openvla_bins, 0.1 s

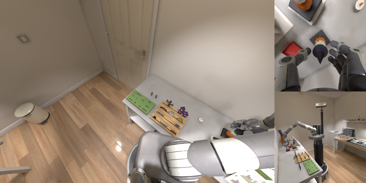R 826 320 772, 0 58 82, -13 -81 57, 60, tips 0 -42 176, 30 40 178, 0 40 179, -30 40 178. Base. Camera 961, 0 -58 -81

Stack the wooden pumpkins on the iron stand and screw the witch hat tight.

128 128 128 128 104 95 99 128 128 128 128 128 128 128 128 128 128 128 128 128 128 128
